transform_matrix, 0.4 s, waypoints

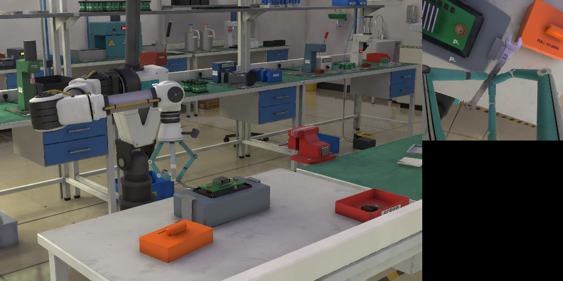R 451 -224 104, 11 -6 -99, -17 -98 4, 8, tips 0 -17 167, 2 4 166, -8 4 164. Base. Camera 1726 -1413 671, -67 71 -23, 73 68 -1
matrix: 0.980 -0.168 0.107 0.451 -0.162 -0.985 -0.062 -0.224 0.116 0.044 -0.992 0.104; gripper: 0.008; thumb: 0.000 -0.017 0.167; index: 0.002 0.004 0.166; middle: -0.008 0.004 0.164
base: 0.000 0.000 0.000

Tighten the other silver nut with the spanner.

matrix: 0.987 0.085 0.135 0.494 0.093 -0.994 -0.053 -0.362 0.130 0.065 -0.989 0.097; gripper: 0.000; thumb: 0.000 -0.007 0.162; index: 0.001 -0.004 0.164; middle: -0.007 0.001 0.162
